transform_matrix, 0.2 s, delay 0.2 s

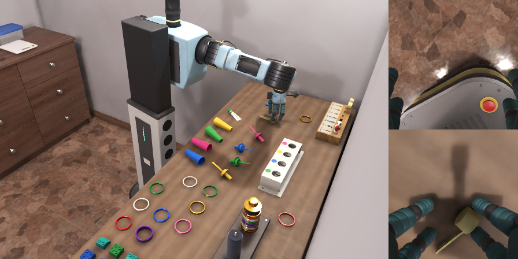R 329 -400 813, 0 0 -100, -74 -68 0, 39, tips 19 -28 131, 19 28 131, -19 27 131, -19 -27 131. L 145 252 429, -8 23 -97, 82 -54 -19, 112, tips 19 66 131, 19 -66 131, -19 -66 131, -19 66 131. Base. Camera -891 -974 1665, 60 54 -59, 67 -74 0
right matrix: 0.676 -0.737 -0.002 0.329 -0.737 -0.676 0.005 -0.400 -0.005 -0.001 -1.000 0.813; gripper: 0.039; thumb: 0.019 -0.028 0.131; index: 0.019 0.028 0.131; middle: -0.019 0.027 0.131; ring: -0.019 -0.027 0.131
left matrix: 0.563 0.823 -0.077 0.145 0.814 -0.535 0.227 0.252 0.145 -0.191 -0.971 0.429; gripper: 0.112; thumb: 0.019 0.066 0.131; index: 0.019 -0.066 0.131; middle: -0.019 -0.066 0.131; ring: -0.019 0.066 0.131
base: 0.000 0.000 0.000

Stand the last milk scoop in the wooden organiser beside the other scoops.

right matrix: 0.676 -0.737 -0.001 0.344 -0.737 -0.676 0.004 -0.401 -0.004 -0.002 -1.000 0.817; ring: -0.019 -0.028 0.131
left matrix: 0.563 0.823 -0.077 0.144 0.814 -0.535 0.226 0.252 0.145 -0.190 -0.971 0.429
